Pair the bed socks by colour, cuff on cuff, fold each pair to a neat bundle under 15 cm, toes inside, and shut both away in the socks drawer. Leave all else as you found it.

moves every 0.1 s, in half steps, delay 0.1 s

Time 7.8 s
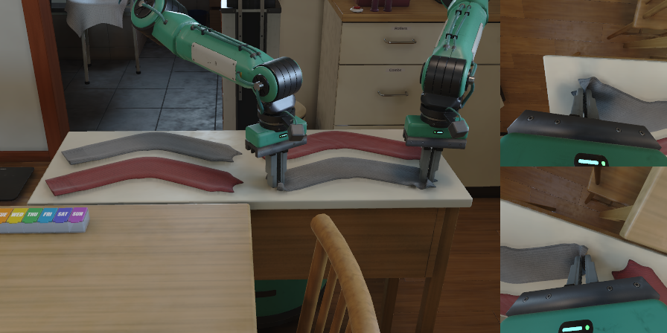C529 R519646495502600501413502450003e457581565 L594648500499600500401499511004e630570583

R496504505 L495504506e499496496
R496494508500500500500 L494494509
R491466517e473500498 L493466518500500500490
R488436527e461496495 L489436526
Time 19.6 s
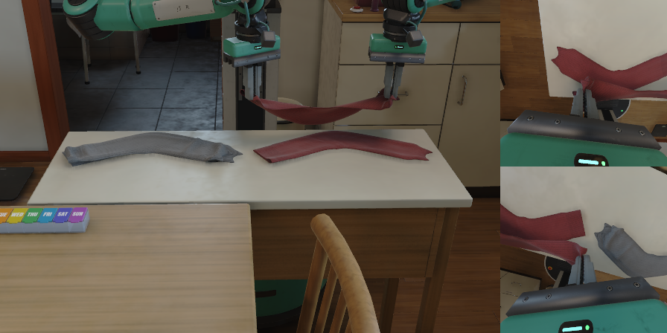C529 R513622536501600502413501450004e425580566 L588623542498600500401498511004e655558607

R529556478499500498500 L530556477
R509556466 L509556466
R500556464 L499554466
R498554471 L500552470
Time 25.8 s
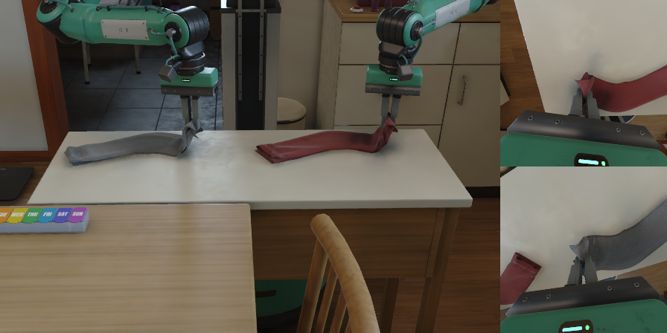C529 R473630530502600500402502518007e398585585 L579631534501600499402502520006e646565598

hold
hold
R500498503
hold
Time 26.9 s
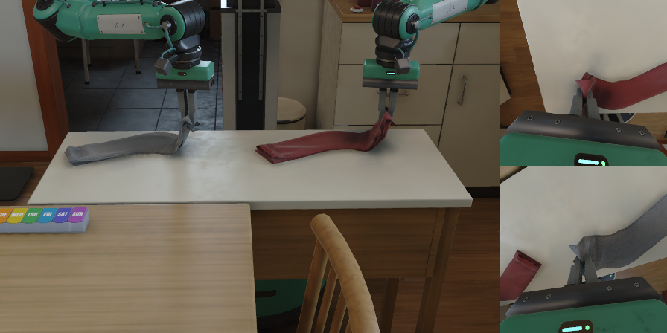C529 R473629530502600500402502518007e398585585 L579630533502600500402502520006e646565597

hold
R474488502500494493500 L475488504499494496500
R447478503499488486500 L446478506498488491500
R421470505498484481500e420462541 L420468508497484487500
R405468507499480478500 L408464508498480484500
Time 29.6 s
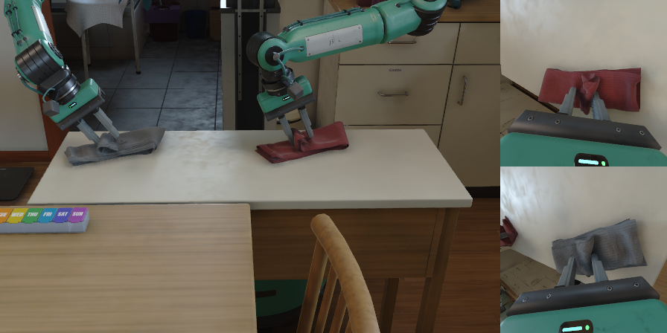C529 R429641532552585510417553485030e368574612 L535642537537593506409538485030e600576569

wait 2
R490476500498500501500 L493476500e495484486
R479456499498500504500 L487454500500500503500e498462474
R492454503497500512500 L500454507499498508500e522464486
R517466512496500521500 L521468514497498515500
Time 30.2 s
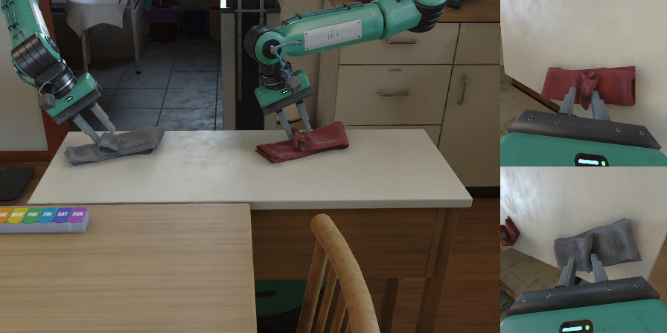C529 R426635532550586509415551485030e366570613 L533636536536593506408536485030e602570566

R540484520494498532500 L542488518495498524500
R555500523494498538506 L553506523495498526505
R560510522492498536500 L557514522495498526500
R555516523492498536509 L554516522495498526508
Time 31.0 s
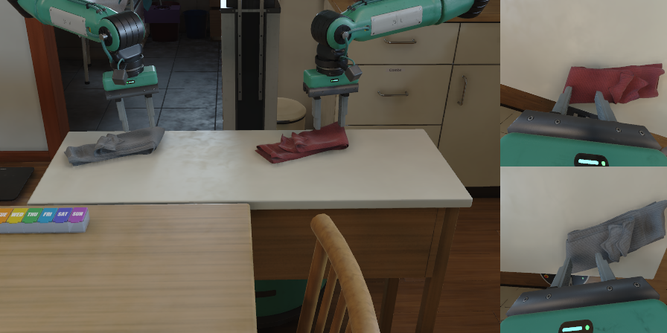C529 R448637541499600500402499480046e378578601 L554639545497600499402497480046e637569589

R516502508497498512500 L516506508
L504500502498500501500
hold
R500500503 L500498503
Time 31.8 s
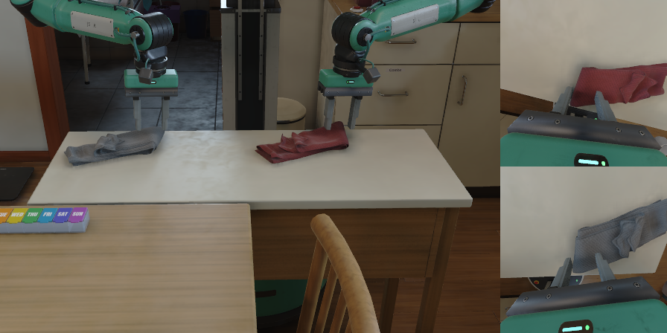C529 R451638542493600498403493479046e380580599 L557640546494600498402494480046e640569593

R498500501
hold
hold
R501514502 L501514502
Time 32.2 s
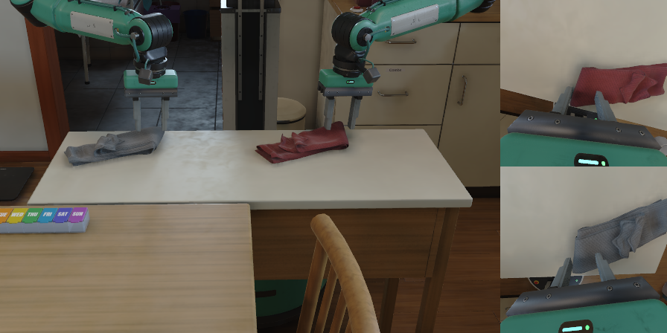C529 R450639542493600498403493479046e380580599 L557640546494600498402494480046e640569593

R503530500500502500500 L504530502500502500500e497506500
R504538499 L506538501e497508500
R502534499500502500494 L504536499500502500495e494510502
R497520500 L498522501
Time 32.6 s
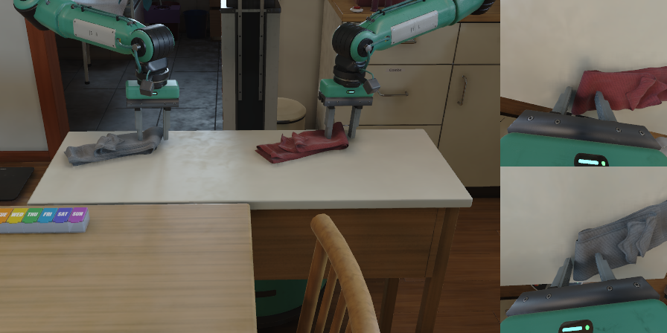C529 R451646541493600499402493480044e382583600 L557647546493600499402493482045e639570593

R490510500500500500482 L493510500500500500481
R490510500 L492512499
R490510500502500499490 L492512499500500497490
R486510498502500499490 L489512499500500497490
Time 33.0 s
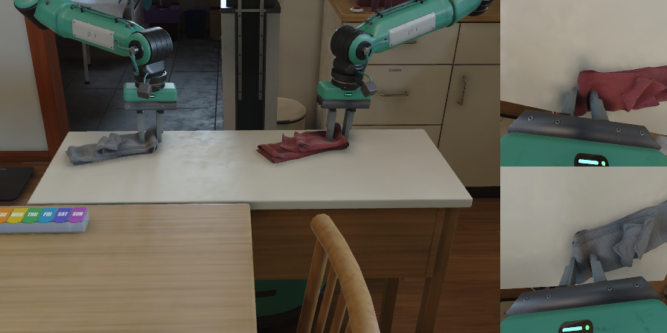C529 R449645541493600498402492480018e381582600 L555647545492600498402492482018e637571592

R487510500502500499491 L490512500500500497491
R487510500500500500491 L492512499502500499491
R491512502500500500494 L496512501502500499494
R493508500 L496510501
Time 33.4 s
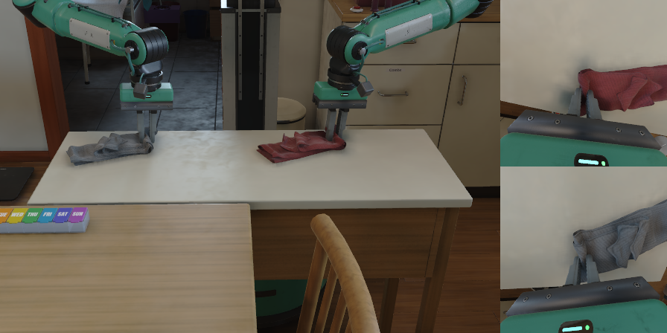C529 R447645540493600498402493480009e380581600 L554646545493600499402493482009e636572591

R492502499502500496500 L494504499500500497500
R478480491503498490500 L481480492501498492500
R467454487503496485500 L467456487502498486500
R465444487503496485500 L465444487502498486500
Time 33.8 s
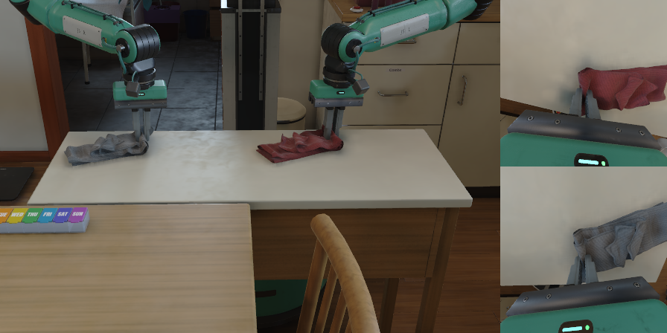C529 R442639538501600501402501478008e376577602 L549641542500600500402500481008e632572586

R473450491503496488500 L471448492501498489500
R486470495501498492500 L485470497
R499488498 L497490500500500497500
hold
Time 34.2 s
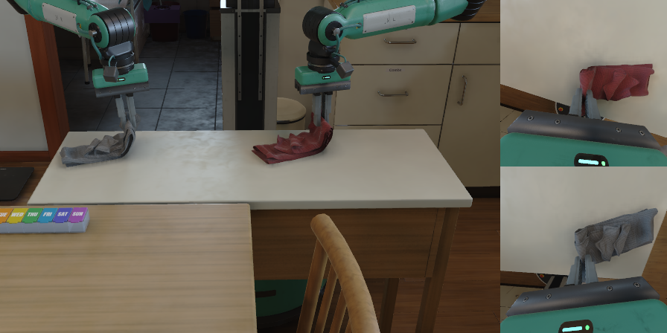C529 R440634537506600502403506477007e372573603 L546635541504600501402504480007e627571581

hold
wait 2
R500498503 L500500503
R498500501
R498500501
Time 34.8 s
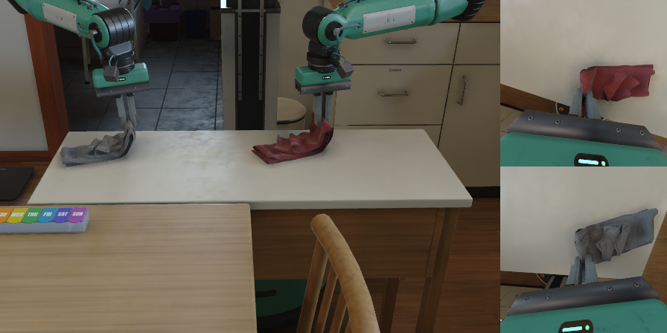C529 R439634537506600502403506477007e372573603 L546635541504600501402504480007e627571581

hold
hold
hold
R485490494500496497500 L485490494500500497500e481494479
R467480483501492492500 L467482483501498494500
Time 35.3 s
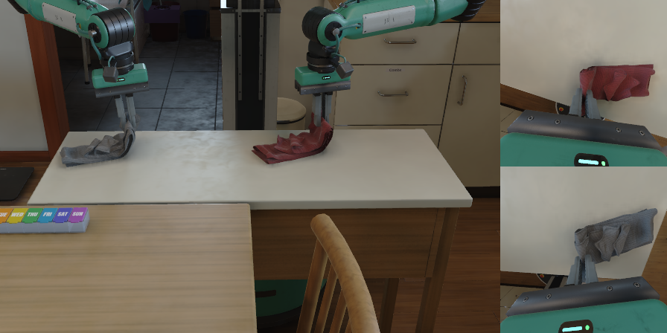C529 R439634536506600502403506476007e371572603 L546635541504600501402505480007e626570580

R447474473505488486500 L445474474503494490500
R433474465507486482500 L432472467503492488500
R431488462507484480500 L428486465503492485500
R435506464507482480500 L432506467503492485500
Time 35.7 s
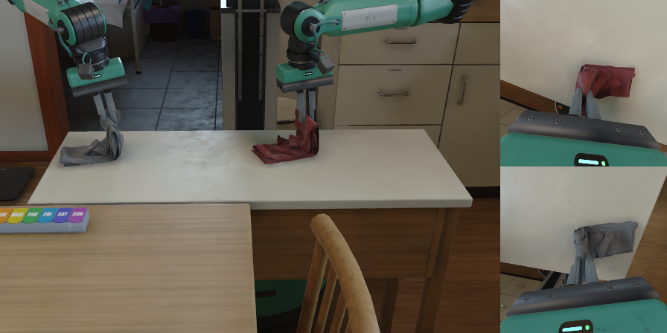C529 R426629529517598506407518468007e367567604 L533630534512599503404513476007e609570569

R442522467508482481500 L440524471503494488500
R448532472508484484500 L448532472501494489500
R459538479505486486500 L457538477501494492500
R468538484503490490500 L467538483501494494500e437506490
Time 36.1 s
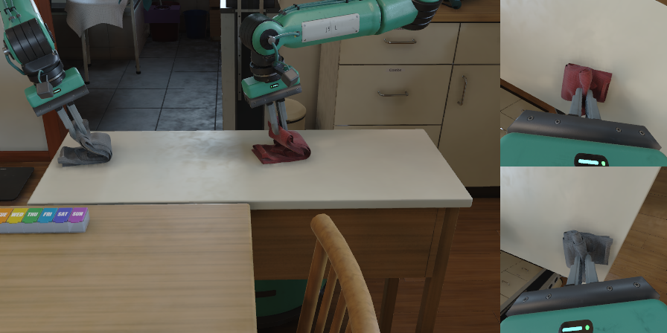C529 R413635522529594515415533458007e370568601 L519636528522597507407523472007e590573564

R480528490504492495500 L480528490501496494500e455502494
R488516494502494499511 L489516496500498497511e472500496
R496502498500498500500 L496502498
R497486500500500500511 L499486498498500501510
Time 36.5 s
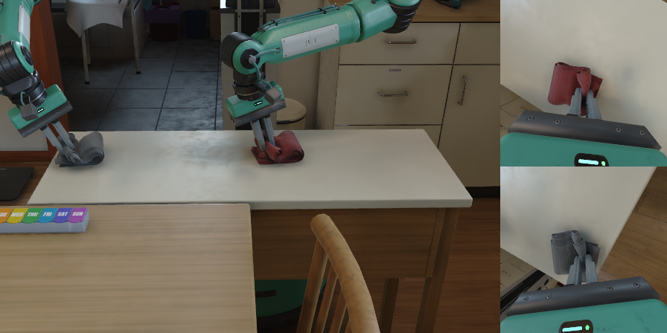C529 R409641520533593519419538454019e372570599 L515642525525596509408526469018e583573563

R493462498 L494464499
R488446494 L492446499
R488446494 L493444500
R493456498 L497456502
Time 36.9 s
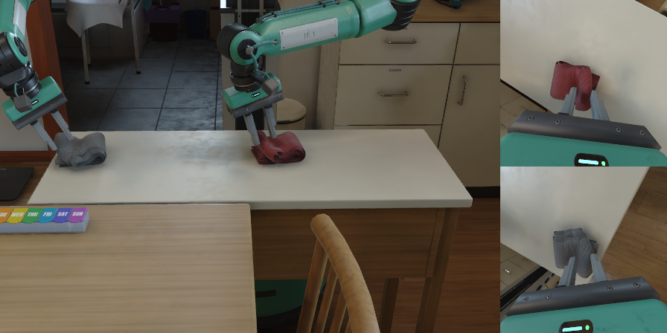C529 R406631518533593519419538454028e370566599 L513632525525597508408526469028e584570561

R500474500 L498474501
hold
hold
R501498502
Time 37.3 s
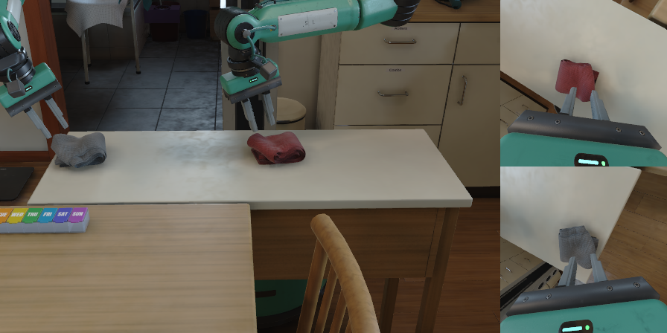C529 R406628518533593519419538454028e370565599 L513629524525597508408526469028e584569560

hold
hold
R502496503
hold
R504496502
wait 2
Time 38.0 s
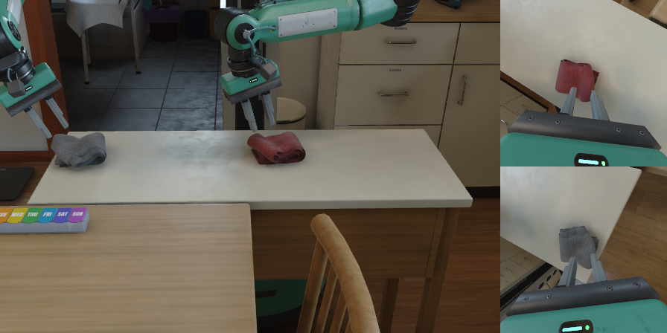C529 R406628518533593519419538454028e369565599 L513629524525597508408526469028e584569560

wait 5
B495501501
B484504504
B470508507
B458511510
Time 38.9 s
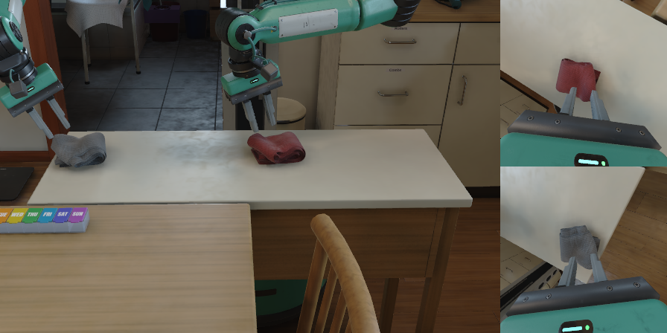C529 R408629521533592520420538454028e371565604 L514630528525597509409526469028e587569568

B449513512
L504496505 B444515513
B444515513
B447514513
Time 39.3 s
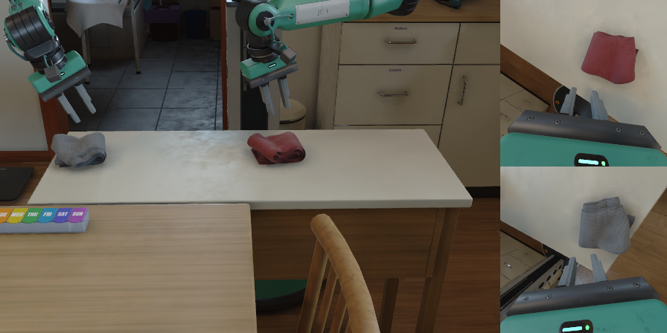C529 R419628542532593520422538451028e379565623 L525629553524597509410526465028e595569595

B453512511
B463510509
B476506506
B489503503
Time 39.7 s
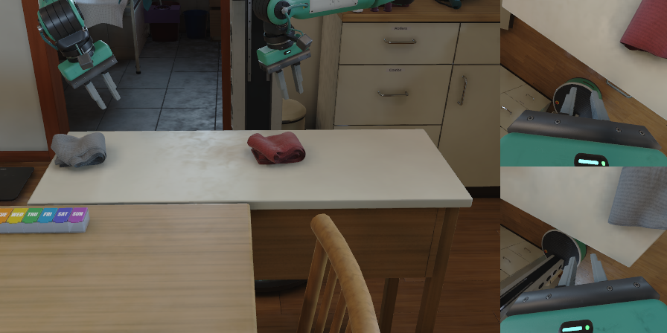C529 R427627558531593521423538448028e385566635 L533629573524597510411526462028e601569614

hold
hold
hold
hold
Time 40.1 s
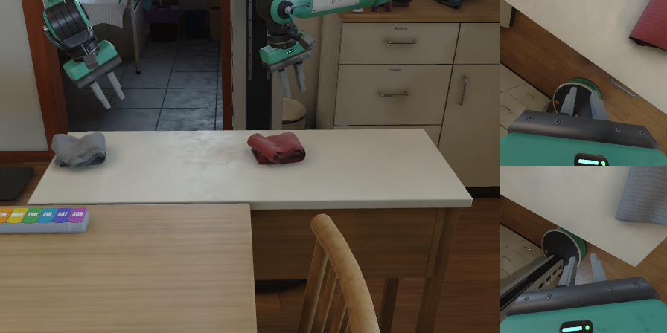C529 R428629558531592522423538448028e385565636 L533630573524597510411526462028e601569615

hold
hold
hold
hold
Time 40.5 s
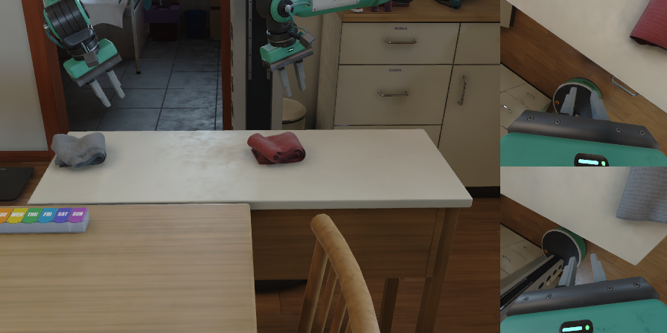C529 R428628559531593521423538448028e385565636 L533629574524597510411526462028e601569615

hold
R501498497501506502500 L499500503499506498500
R497498492500514504506 L498504501498514497504
R496500483502524506500 L496508500496524493500
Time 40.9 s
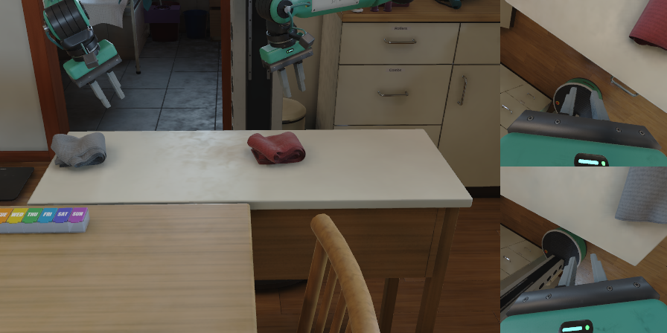C529 R428628558531593520420537452034e385565636 L533630573526596508410527467029e600568615

R493500478503534508506 L491510501495530492500
R494500475501536509500 L490510499493534490500
R494500475501536509506 L491512501493536490500
R494500475504538509500 L491512501493536490500
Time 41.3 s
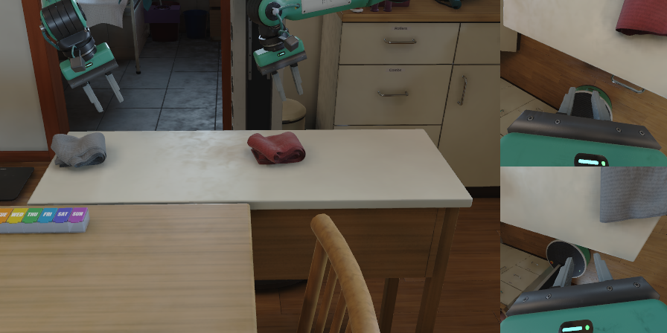C529 R426629553530594515410533472046e386566634 L531632573532595498406532486032e597567613

R494500475504538509507 L490512499492536491500
R494500475501536509500 L490512499495536492500
R491500475501536509506 L488512500495534492504e485488491
R491500475501536509500 L487510499493534490500
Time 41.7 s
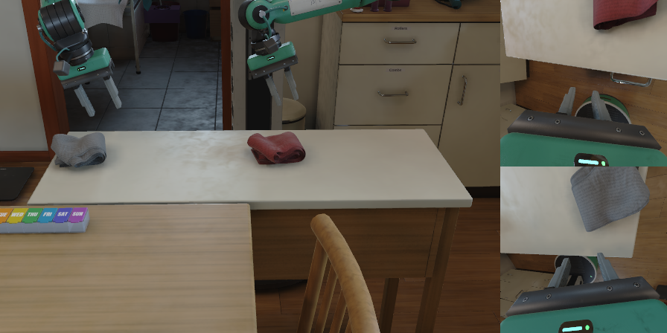C529 R424629546527596508404527504059e388567632 L528636573537591482409539513033e595565612

R494500475504536509507 L489510498493536490500
R494502475504536509500 L488512500493536490500
R494502475501536509506 L488512500492534491500
R491500475501538509500 L487510499493534490500
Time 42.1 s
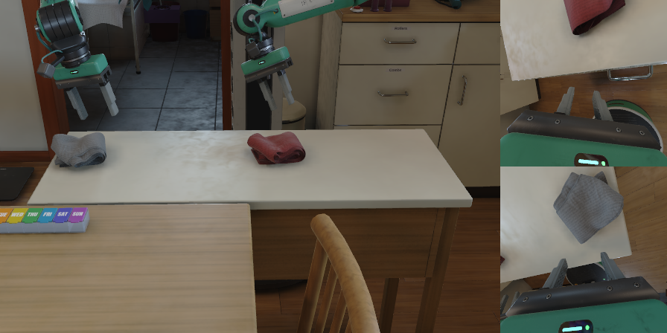C529 R422630541522597505406520528072e391567629 L526639572537588469417546532036e592564611

R492498477502538511507 L487510499495536492500
R492500477502536511500 L486514500495536492500
R492500477503536508506 L484520501493536490500e485492495
R492500477503536508500 L482528502493536490500e479496497
